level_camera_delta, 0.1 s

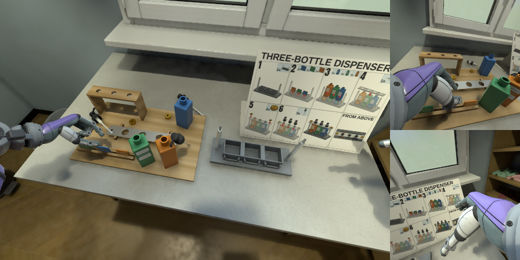R 453 331 241, -43 77 47, 74 0 68, 96, tips 15 -12 123, 21 106 124, 4 106 125, -13 107 122. L -303 469 306, 67 74 -6, -10 1 -100, 9, tips 15 -30 125, 15 -64 125, 6 -44 75, -10 -41 66. Base. Head 3 54. Camera 574, 0 81 58, 100 0 0

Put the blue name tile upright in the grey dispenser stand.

R500500500499500500500t500500500r500500500 L497512498500500501501t500500500i499499500m500500500r500500500 E500499
